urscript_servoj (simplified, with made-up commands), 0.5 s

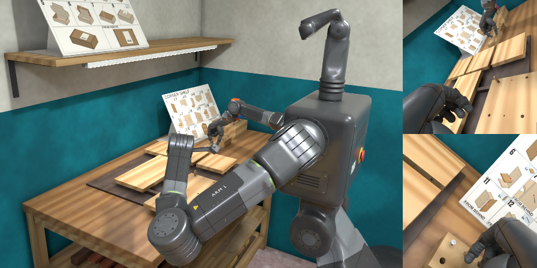R joints 52 40 -25 50 54 -59 -15, 627 -471 61, 0 0 -100, 100 6 0, 8, tips 15 30 124, 15 64 125, 6 44 74, -10 40 66, -22 39 60. L joints 41 48 -44 125 59 -59 8, 421 90 163, 16 -20 -97, -60 76 -26, 70, tips 15 -4 124, 21 -89 125, 4 -89 125, -13 -90 121, -28 -92 108. Torso joints 313. Base. Camera -202 961 689, 51 -79 -34, -84 -55 3
right: servoj([0.9061, 0.7028, -0.4436, 0.8757, 0.9395, -1.0271, -0.2630])
right: rq_move(233)
right: set_thumb([0.015, 0.030, 0.124])
right: set_index([0.015, 0.064, 0.125])
right: set_middle([0.006, 0.044, 0.074])
right: set_ring([-0.010, 0.040, 0.066])
right: set_little([-0.022, 0.039, 0.060])
left: servoj([0.7218, 0.8310, -0.7651, 2.1807, 1.0222, -1.0297, 0.1464])
left: rq_move(70)
left: set_thumb([0.015, -0.004, 0.124])
left: set_index([0.021, -0.089, 0.125])
left: set_middle([0.004, -0.089, 0.125])
left: set_ring([-0.013, -0.090, 0.121])
left: set_little([-0.028, -0.092, 0.108])
set_torso([0.313])
set_base([0.000, 0.000, 0.0000])

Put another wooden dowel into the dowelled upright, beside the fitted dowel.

right: servoj([0.8895, 0.6998, -0.4412, 0.8748, 0.9355, -1.0075, -0.2595])
right: set_index([0.015, 0.063, 0.125])
right: set_ring([-0.010, 0.041, 0.065])
right: set_little([-0.021, 0.039, 0.060])
left: rq_move(71)
left: set_thumb([0.015, -0.004, 0.125])
left: set_little([-0.028, -0.091, 0.108])
